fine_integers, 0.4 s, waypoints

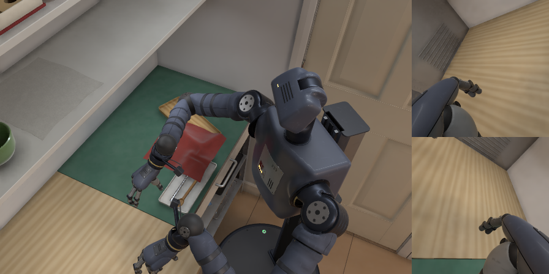R 489 -172 918, 0 0 -100, 95 30 0, 96, tips 15 -9 124, 23 100 125, 6 104 125, -10 40 66, -21 39 60. L 523 103 959, 0 0 -100, -100 3 0, 96, tips 15 10 124, 23 -100 125, 6 -104 125, -10 -40 66, -22 -39 60. Base. Camera 574 622 2105, -24 -62 -74, -94 34 2
48894,-17221,91825,-18547,-25333,-42,9600,1515,-950,12374,2313,10049,12528,608,10366,12531,-1009,4036,6631,-2113,3945,5978,52340,10295,95929,21870,-22549,-11,9600,1514,951,12374,2311,-10048,12528,592,-10351,12529,-976,-4040,6638,-2155,-3879,6023,0,0,0

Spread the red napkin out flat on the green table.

55362,-17170,88803,-19684,-24521,-55,8047,1516,-129,12395,2375,9306,12541,605,9577,12529,-1016,4058,6615,-2086,3941,5977,56894,4354,90651,18963,-25063,-25,8061,1515,129,12395,2373,-9306,12541,590,-9562,12527,-977,-4045,6620,-2139,-3884,6054,111,0,-1
